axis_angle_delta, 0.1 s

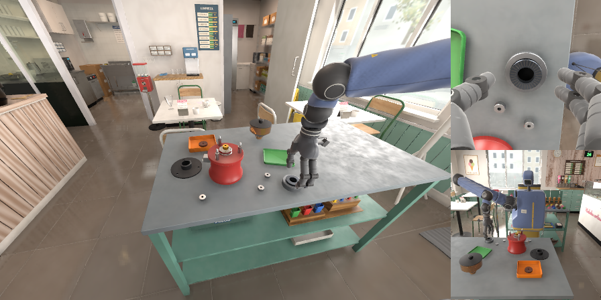R 554 -355 908, -1 0 -100, -100 5 1, 93, tips 0 -58 176, 15 57 178, -15 57 178. Camera 142 -17 1335, 82 -10 -57, -12 -99 0

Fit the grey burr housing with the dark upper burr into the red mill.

position: 0.0 0.0 -0.3; rotation: 0.06 -0.97 -0.23 0.2; gripper: 9.3; thumb: 0.0 0.0 0.0; index: 0.0 0.0 0.0; middle: 0.0 0.1 0.0
